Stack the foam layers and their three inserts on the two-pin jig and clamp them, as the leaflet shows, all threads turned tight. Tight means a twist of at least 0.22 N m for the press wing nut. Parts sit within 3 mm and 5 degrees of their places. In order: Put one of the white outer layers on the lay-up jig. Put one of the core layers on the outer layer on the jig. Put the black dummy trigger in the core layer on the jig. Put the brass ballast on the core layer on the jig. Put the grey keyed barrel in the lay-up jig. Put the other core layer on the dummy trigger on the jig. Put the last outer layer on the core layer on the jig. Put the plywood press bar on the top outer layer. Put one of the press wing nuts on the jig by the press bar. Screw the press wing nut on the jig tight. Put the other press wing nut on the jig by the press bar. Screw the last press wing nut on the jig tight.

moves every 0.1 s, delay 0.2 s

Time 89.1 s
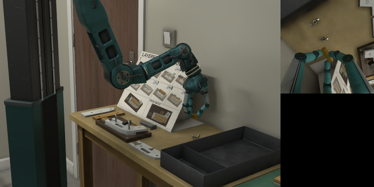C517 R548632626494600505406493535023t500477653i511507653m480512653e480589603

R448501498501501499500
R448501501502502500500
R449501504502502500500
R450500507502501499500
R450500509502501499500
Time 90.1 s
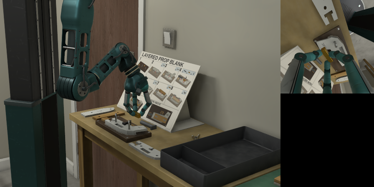C517 R493632630501599512408496540023t500477653i511507653m480512653e443593578

R474520508501501501500
R491525504
R498520501
R500511500
R500504500
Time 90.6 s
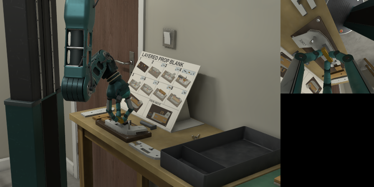C517 R478641634502599514409496541023t500477653i511507653m480512653e447592570

hold
hold
hold
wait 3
R500502500500500502500
R501503501501499503500
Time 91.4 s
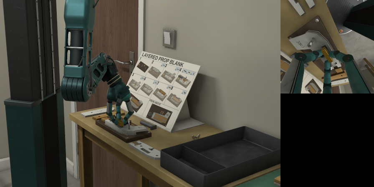C517 R478642634501599514409495541023t500477653i511507653m480512653e447592569

R500503501i499499499
R500503500i498499498
R499502499499500500500i497498497
R498501498i494496496
R498501498i492495496
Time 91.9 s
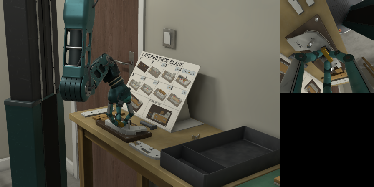C517 R479644635498599515409492541024t500477653i513508653m480512653e446592570

R498501497i490494495
hold
R499501498
R500501499499499501500
R501500499497500502500
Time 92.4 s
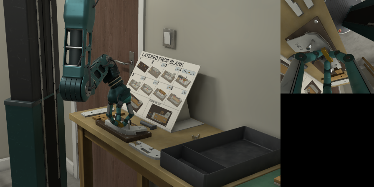C517 R478644634498599515409492541024t500477653i512507653m480512653e446592569

R501501500495500503500
R501501502495499503500i498499500
R501500502496500503500i497498500
R501500502497500503500i495497500
Ri492495498
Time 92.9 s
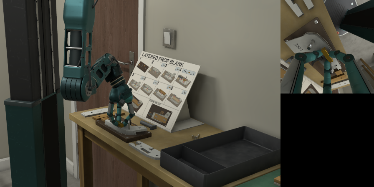C517 R479644634494599508409491541024t500477653i513507653m480512653e447593573

Ri490494495
Ri490494494
R500501500500500500500
Ri499499499
Ri499500500m501500500
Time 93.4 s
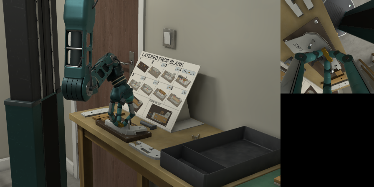C517 R479644634492599506410490541024t500477653i512507654m480512653e447593576

R500502500t500499500i500500501m499500500
Rt500498500i501500500m499501500
Rt500497501m498501500
Rt500496501i502501500m497502500
R500501500t500495501i502501500
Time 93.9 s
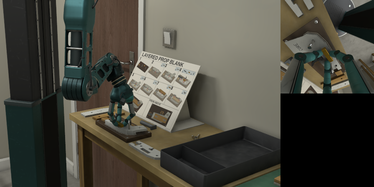C517 R479644634492599506410490541025t500477652i513508655m479512653e447593576

R500499500i503501500m499501500
R500497500t500494501m501499500
R500493500i501500500m502499500
R500489500t500501500i503501499m503499500
R500486500t500505499i505503498
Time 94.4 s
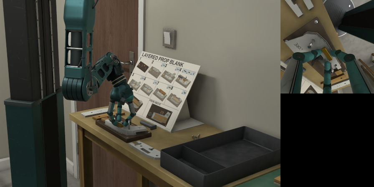C517 R479644634491599506410490541032t500472653i516509654m477513653e447593576

R500485500t500506499
R500489500i503502499m501499499
R500493500
hold
R500499500
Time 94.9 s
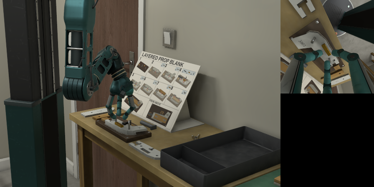C517 R479637634491599506410490541030t500476652i520512653m480512653e447593577

hold
hold
R506493502t500498500i501501500m498501500
R514487505501499499500
R528489511501499498500
R541494517500499497500
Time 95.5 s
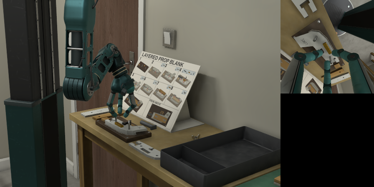C517 R480634635492599506409490541031t500476652i521512653m479512652e448594578

R548498519500498497500
R550501520501498497500
R549508519501498497500
R544515516501498496500
R530522511
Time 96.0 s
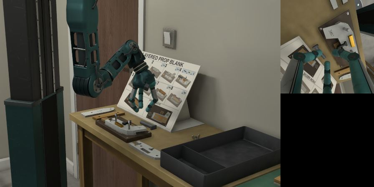C517 R504633644495600507408493538033t500475652i521512653m478513652e454595593

R515526506501500498500
R505521503
R500512501
R499505500
hold
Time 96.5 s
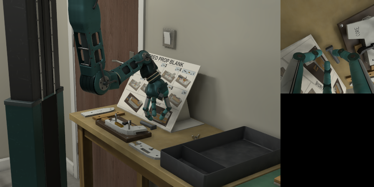C517 R516643648498600508407495537033t500475652i521512653m478513652e459594599

hold
Rt500509500i509505500m508496500
hold
hold
Rt500503500
hold
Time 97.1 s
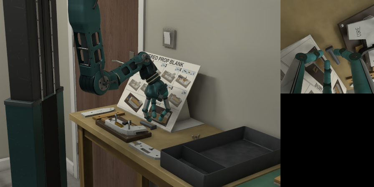C517 R515644648499600508407496537030t500481652i527515653m483510653e459594599

hold
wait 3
R500509501
R500517502500499500500
R499518501
R499514500
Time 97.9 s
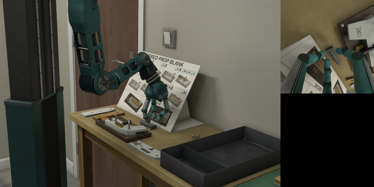C517 R515646649499600508407496537028t500484652i530517653m486508652e459594599

R500510500
R500506500
hold
R500501500
hold
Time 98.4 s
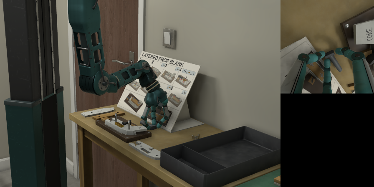C517 R515653649498600508407496536028t500484652i530517653m486508652e459594599

hold
Rt500506500i493496500m505497500
hold
hold
Rt500503500m504498500
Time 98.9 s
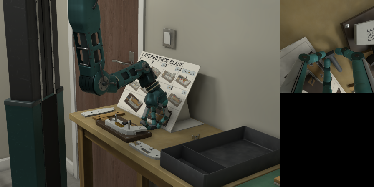C517 R515653649499600508407496536023t500486652i528516653m488507652e459594599

Rt500505499i494497499m506496499
Rt500506499i492496498m509495498
Rt500508497i490494496m510494496
Rt500508496i489494495m512493494
Rt500509494i488493495
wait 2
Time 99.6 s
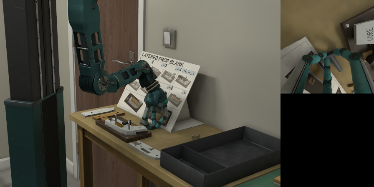C517 R515653649499600509407496536018t500489654i525514653m489506655e459594599

hold
R500489500
R500477500
R500470500
R500469500
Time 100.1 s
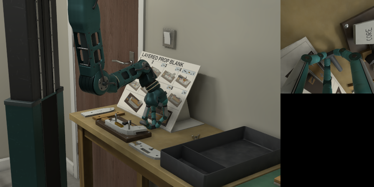C517 R515651649499600508407496536017t500489652i525514653m489506654e459594599

R500477500
R500488500
R501495501
hold
R500500500
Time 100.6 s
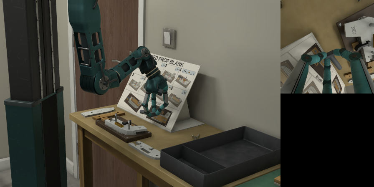C517 R515638649499600509407496536017t500490652i525514653m489506655e459594600

hold
B499500500
B490500500
B476500500
B466500500
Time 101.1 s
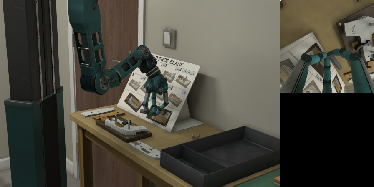C517 R515638649498600508407496536017t500490652i525514653m489506655e459594600

B466500500
B476500500
hold
hold
hold
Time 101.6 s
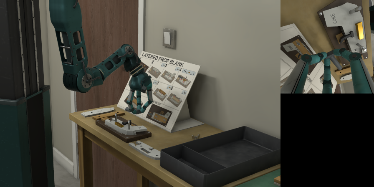C517 R499637654500600508407497536017t500490652i525514653m489506655e445594604

hold
hold
hold
hold
hold
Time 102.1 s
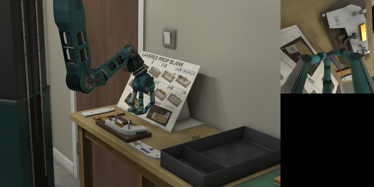C517 R501638653499600508407496536017t500490652i525514653m489506655e445594604

hold
R500492499
R492483499
R477484498500502501500
R463491496499503502500
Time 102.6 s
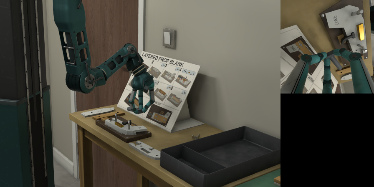C517 R501635653498600509407495536017t500490652i525514653m489506655e445594604

R456497494499503502500
R455501494500503503500
R458507494500503503500
R463514495499503503500
R477520498
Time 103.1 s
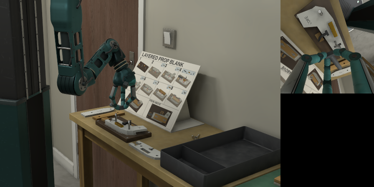C517 R480632651496600508409493541017t500490652i525514653m489506655e439595598

R492523500500501501500
R500517500
R501510499
hold
hold
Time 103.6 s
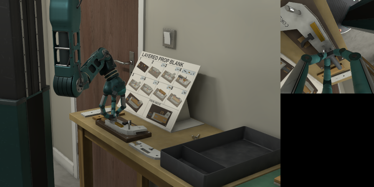C517 R472642650494600507410492543017t500490652i525514653m489506655e437595592

hold
hold
hold
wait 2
R503500498501499500500
R505500497
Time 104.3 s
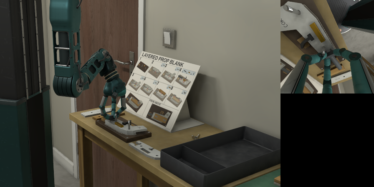C517 R472643649494600508410492543017t500490652i525514653m489506655e437595592

R504501497
R502502499500500499500
R500502500
R500502500
R500502501
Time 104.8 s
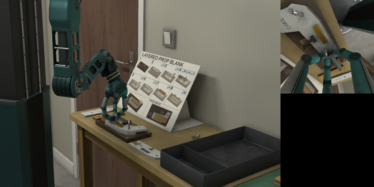C517 R473643648495600508410492543017t500490652i525514653m489506655e436595591

R499501501
R499500502
R500500502
R501500502
hold
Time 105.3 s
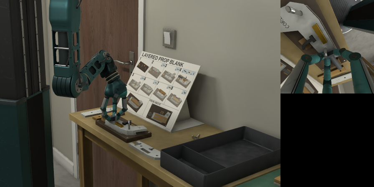C517 R473644649495600508410492543017t500490652i525514653m489506655e436595591

R502501500502500500500
R502501499504500501500
R501500498504500501500
R500500498503500500500
R499501498502500500500
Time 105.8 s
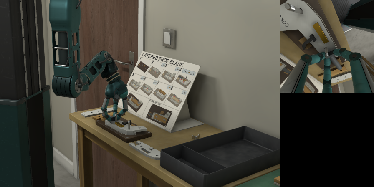C517 R474644649494599511410490542017t500490652i525514653m489506655e436595590

hold
hold
hold
Rt500500501i499500500m501499499
Rt500501500m501500500
R500501500t500499500i501500500m499500500
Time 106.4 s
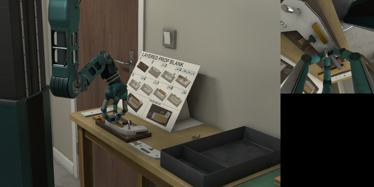C517 R473644649494599514410489542017t500490652i525514653m489506655e435594588

Rt500499499i501501500m499500500
Rt500498499i502501499m499501499
R500500500t500497500i503502500m498501499
R500498500t500488500i508505500m490505498
R500495499t500483500i512507500m485509498
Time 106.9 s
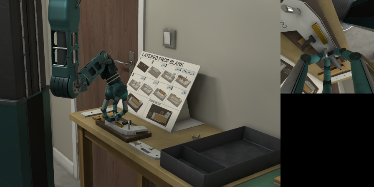C517 R473645649494599514410489542021t500488652i526515653m487508655e435594588

R500492500t500481500i514508500m483510498
R500489500t500487500i509505500m489507499
R500486500i503502500
R500486500i499499500
R500489500i497498500
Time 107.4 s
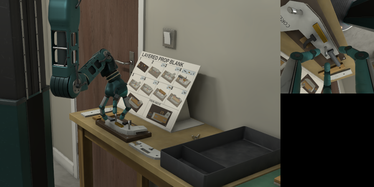C517 R473641649494599514410489542058t500467652i540523653m471517652e435594588

R500493500i496498500
R501496500i496497500
Ri495497500
R500500500i495497500
Ri495497500
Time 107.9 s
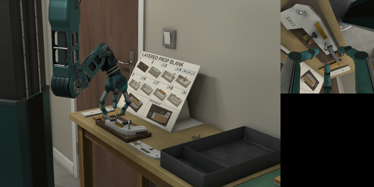C517 R473636649494599514410489542059t500465652i537521653m469518652e436594590

R500499499t500496500i500500499m497502500
R504493495t500491500i505503500m493504500
R509488489499500500500m493504500
R516489477498499499500i505503500
R523494466497499499500
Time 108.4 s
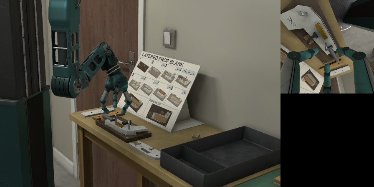C517 R474635648494599514410489542060t500461652i533519652m467519652e435594589

R527497460497499499500
R528499458497499498500
R529500458497499498500
R529500458496499498500
R529500458496499498500
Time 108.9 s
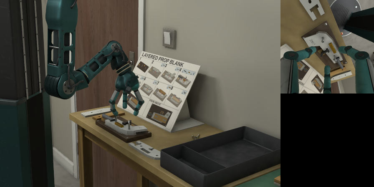C517 R487631630495599510409492541071t500456652i538522652m462522652e430594586

R529501459496499498500
R529502458496499497500
R529505459496498497500
R525516464
R520526471498499498500
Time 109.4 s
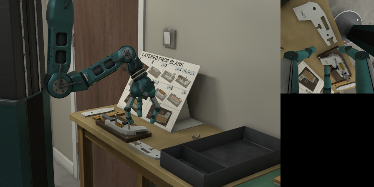C517 R502632607498600504408496539071t500456652i538522652m462522652e428594591

R513530482
R506527493498500499500
R502519498
R500510500
R500504500
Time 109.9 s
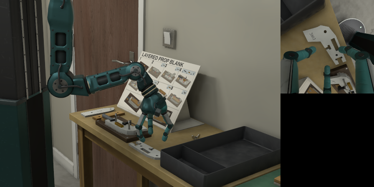C517 R511644593499600500408499538071t500456652i538522652m462522652e430594594

hold
R500500500
hold
Rt500510500i510506500m509495500
Rt500515500i515509500m510494500
Rm510494500
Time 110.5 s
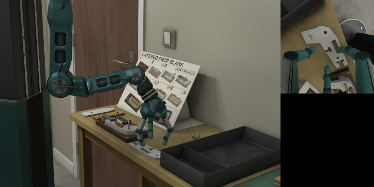C517 R511647593500600500408500538071t500456652i538522652m462522652e430594593

Rm507496500
hold
hold
hold
hold
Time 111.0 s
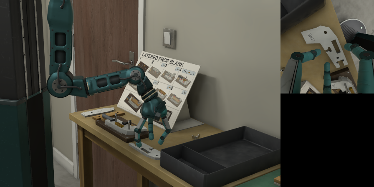C517 R511647593500600500408500538063t500471652i553531652m474515652e430594593

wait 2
R500508500
R500514500
R499515500
R499512500
R500508500
R500505500
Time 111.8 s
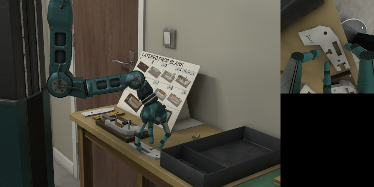C517 R511652593500600500408500538063t500471652i553531652m475515652e429594593

hold
hold
hold
Ri487492500
hold
hold
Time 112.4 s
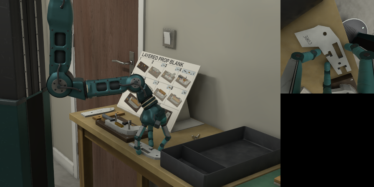C517 R511654593500600500408500538063t500471652i553531652m475515652e429594593

Ri491495499
Ri486492499
Ri485491498
Ri485491498m501499500
Ri485491498m502499500
Rm503498500
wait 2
R500502500501500501500
R500503500
R500504500i495497500m500500499
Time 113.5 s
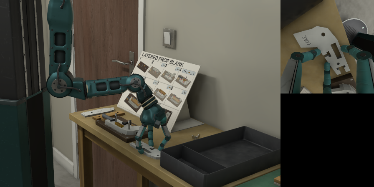C517 R511654593500600500408500538057t500470653i544525653m474515653e429594593

Ri492495499m501500499
R500504500t500502500i488493499
Ri485491498m502499499
R500503500500500500500
R499501500m503498499
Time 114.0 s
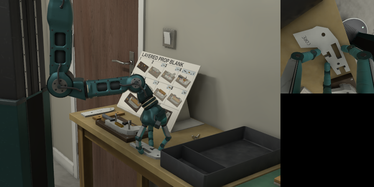C517 R511654593499600500408499538057t500471652i544526653m474515652e430594594

R499499500
R500497500
R501494500503499502500t500501500i495497500m501500501
R501491501506499504500t500501499i492495499
R501492506506499504500i488493499m502499501
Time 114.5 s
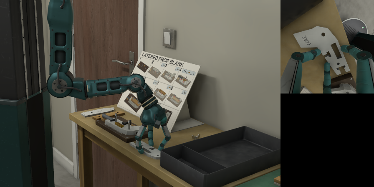C517 R511654593499600500408499538057t500470653i544525653m474515652e429594594

R502494512504499503500i485491498m503498500
R503497516t500502499m504498499
R502499517i485491498m504498497
R501501514
R502501512501500500500
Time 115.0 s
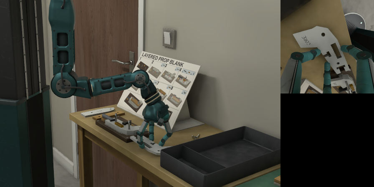C517 R512650598494599508407491536057t500470652i544525653m474515654e433595594

R501503507
R500505502
R500505500
R500504500
hold
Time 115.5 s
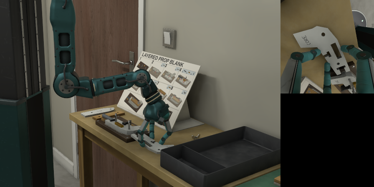C517 R512652603494599509407491536057t500470652i544525653m474515652e435595594

hold
R500504500
R499505500
R499505500
hold
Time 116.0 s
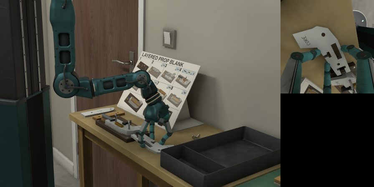C517 R512652603494599509407491536056t500471652i544525653m475515652e435595594

hold
R500492500
R500479500
R499466503
R495459507500500499500
R487460515500500498500
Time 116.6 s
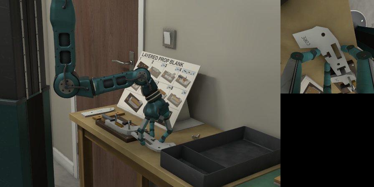C517 R512648603494599509407491536056t500470652i544525653m475515652e435595594

R479466524500500497500
R474479531499500496500
R470492536499500495500
R468498539500500495500
R467500539500500495500
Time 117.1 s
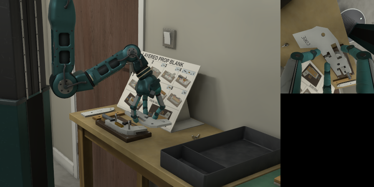C517 R504630613499600508407496536056t500470652i544525653m475515652e431594592

R469502538500500496500
R471504535500500496500
R478509527500500497500
R485512519501500498500
R493511510
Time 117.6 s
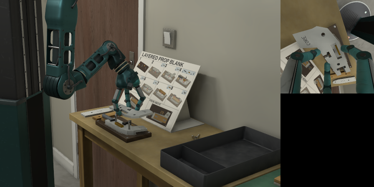C517 R488630634510599506407507537056t500470652i544525653m475515652e431594584

R498507502
R500503500500500501500
R500501500
hold
hold
